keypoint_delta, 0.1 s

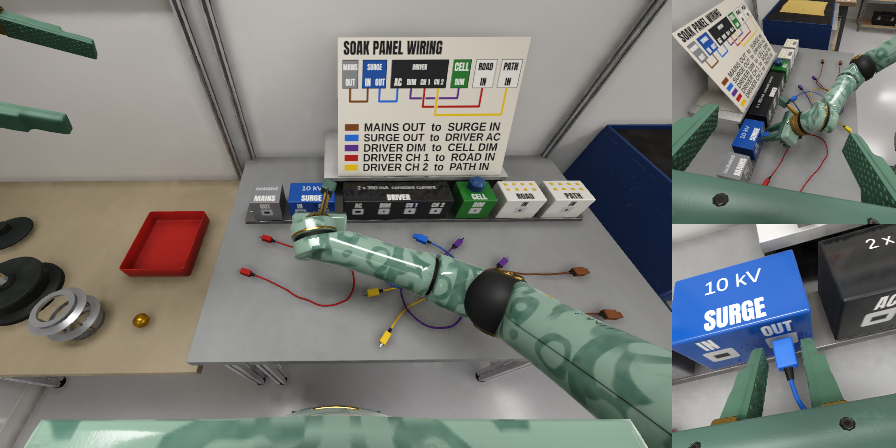R -31 508 420, 2 64 77, 100 0 -2, 30. L -287 133 299, 89 39 23, 16 22 -96, 110. Base. Head 0 52. Camera 564, 0 79 62, 100 0 0

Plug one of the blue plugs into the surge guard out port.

R500499499495501500504501500 L500500500 B500500500
